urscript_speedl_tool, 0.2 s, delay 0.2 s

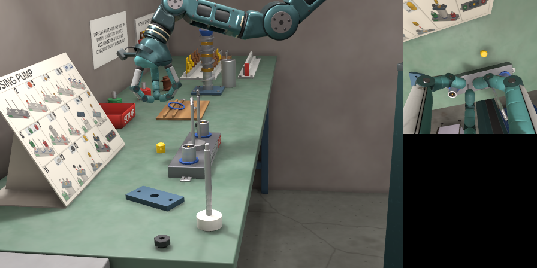R -121 323 1345, 3 100 -1, 82 -2 58, 16, tips 0 -17 136, 14 8 136, -14 8 136. Base. Camera 477, -1 29 96, 100 3 0

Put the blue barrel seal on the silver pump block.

speedl(in_tool([0.105, 0.210, 0.008, 0.01, 0.07, 0.13]), a=5)
rq_move(235)
set_thumb([0.000, 0.012, 0.004])
set_index([0.004, -0.001, 0.003])
set_middle([-0.002, -0.003, 0.003])
set_base([0.000, 0.000, 0.00])
